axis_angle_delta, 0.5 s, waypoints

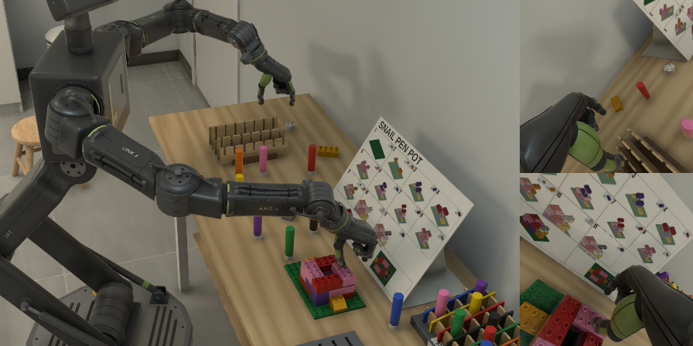R 692 -325 93, 1 -2 -100, 92 38 1, 26, tips 15 18 124, 15 76 125, 6 44 69, -10 41 60, -22 40 54. L 500 280 183, 0 0 -100, -100 1 0, 50, tips 15 -3 125, 15 -92 125, 7 -44 74, -10 -41 66, -21 -39 60. Base. Camera 511 -1603 1143, -3 84 -54, 100 4 2

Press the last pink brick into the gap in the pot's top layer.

right position: 0.6 0.0 -2.8; rotation: -0.87 -0.50 -0.01 0.7; gripper: 2.7; thumb: 0.0 0.0 0.0; index: 0.0 0.0 0.0; middle: 0.0 -0.1 0.5; ring: 0.0 0.1 0.4; little: 0.1 -0.1 0.5
left position: -0.1 0.1 0.0; rotation: 0.95 -0.29 0.10 0.6; thumb: 0.0 0.0 0.0; index: 0.0 -0.1 0.0; middle: 0.0 0.0 0.0; little: -0.1 0.0 0.0
base: 0.0 0.0 0.0
